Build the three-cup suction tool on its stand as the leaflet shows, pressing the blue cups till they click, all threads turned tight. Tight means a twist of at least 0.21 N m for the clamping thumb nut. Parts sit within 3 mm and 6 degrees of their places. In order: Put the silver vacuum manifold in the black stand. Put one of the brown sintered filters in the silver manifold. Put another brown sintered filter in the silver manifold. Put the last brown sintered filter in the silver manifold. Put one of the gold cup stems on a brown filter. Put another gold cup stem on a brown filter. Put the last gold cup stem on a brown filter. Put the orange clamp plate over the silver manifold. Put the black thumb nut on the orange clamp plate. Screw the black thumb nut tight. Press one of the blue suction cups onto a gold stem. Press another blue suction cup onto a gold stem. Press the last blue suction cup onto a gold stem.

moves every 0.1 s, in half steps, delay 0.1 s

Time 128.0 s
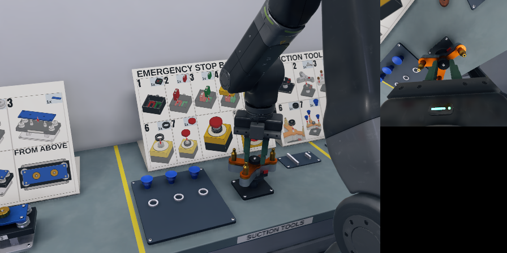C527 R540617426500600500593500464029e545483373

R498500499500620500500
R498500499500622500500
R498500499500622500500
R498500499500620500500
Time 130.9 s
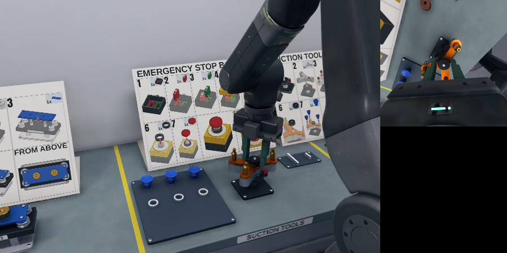C527 R539618426500600500588500452037e545483374

R499498497500390500500
R499500497500390500500
R501500498500392500500
R501498498500392500500
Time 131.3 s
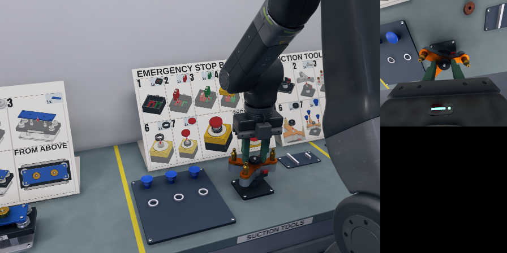C527 R539617426500600500595500531037e545483373

R501498498500392500500
R501498498500390500500
R501500498500390500500
R501500498500392500500
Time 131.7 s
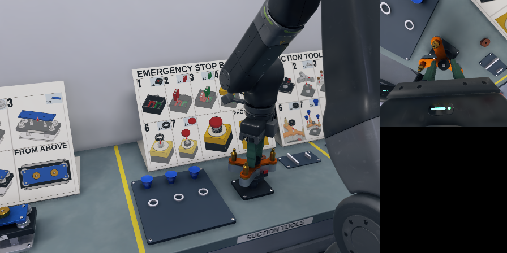C527 R540617426500600500543500590037e545483373

R499498497500392500500
R498498499500398500463
R500498500502436501500
R501500498502478501500
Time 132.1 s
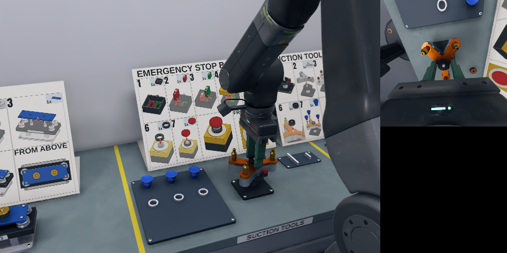C527 R539617426500600500465500594037e545483373

hold
R500500500500500500500
hold
R500500500500508500500
R500500500500544500500
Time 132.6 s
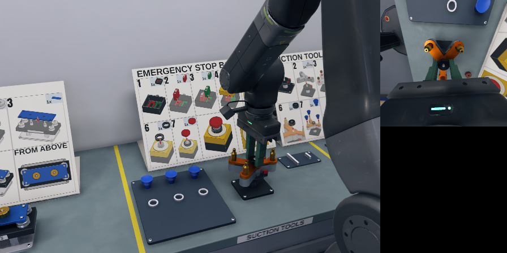C527 R540617426500600500456500590028e545483373

R500500500500584500500
R500500500500604500500
R500500500500608500500
R501500498500606500500
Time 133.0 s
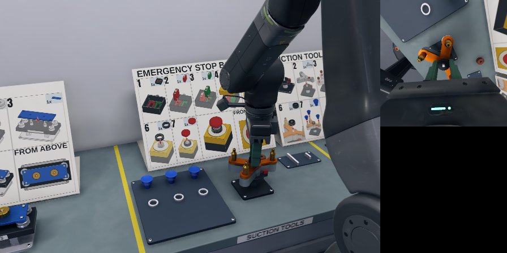C527 R540617426500600500516500599028e545483373

R501500498500606500500
R499500497500606500500
R499500497500608500500
R499500497500608500500
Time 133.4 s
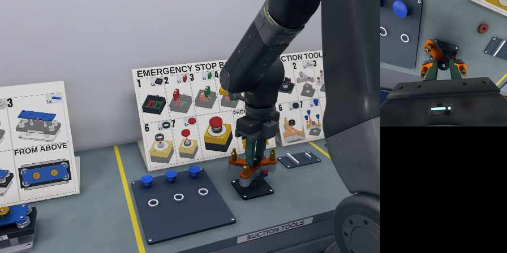C527 R540617426500600500582500557028e545483373

R499500497500606500500
R499500497500606500500
R499500497500608500500
R497500496500608500500
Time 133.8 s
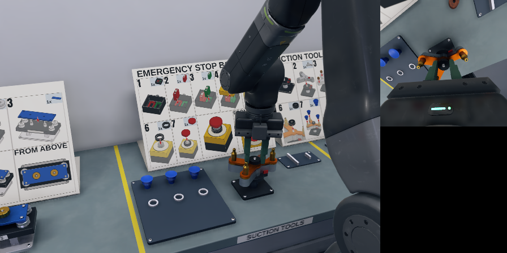C527 R540618426500600500598500481028e545483374

R497500496500608500500
R497500496500608500500
R496500498500608500500
R496500498500610500500
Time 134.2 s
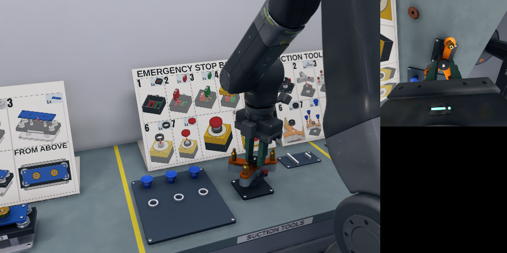C527 R540618426501600500556500417028e545483373

R498500499502602501500
R498500499502566501500
hold
hold
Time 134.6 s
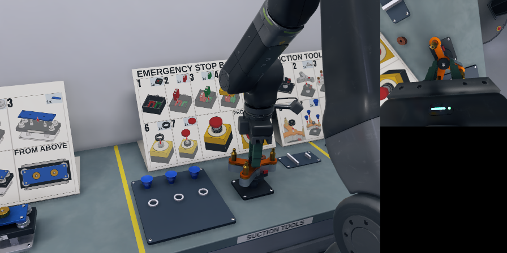C527 R539618426500600500501500400029e545483373

hold
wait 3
R501500498500530500500
R501500498500552500500
R501500498500540500500
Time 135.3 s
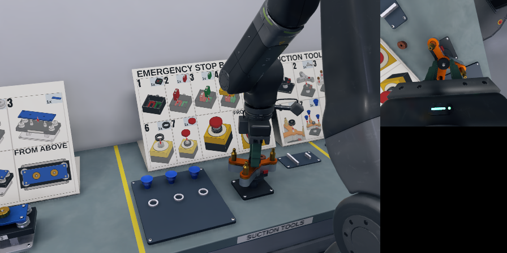C527 R539618426500600500487500401029e545483374

hold
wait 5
R501500498500502500510
hold
hold
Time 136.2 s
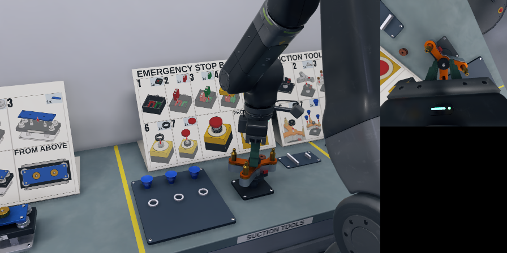C527 R539618426500600500476500403028e545483374

hold
hold
hold
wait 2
R499476497502500501512
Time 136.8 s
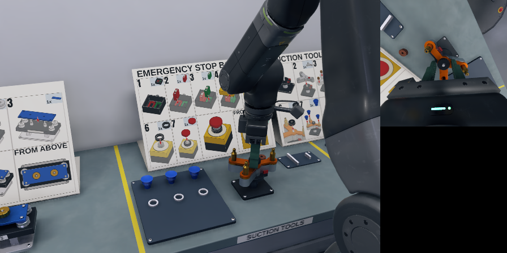C527 R540618426500600500476500403038e545483374

R498454499502498501500
R496446500500490500500
R488456501500480500500
R473474505500460500500
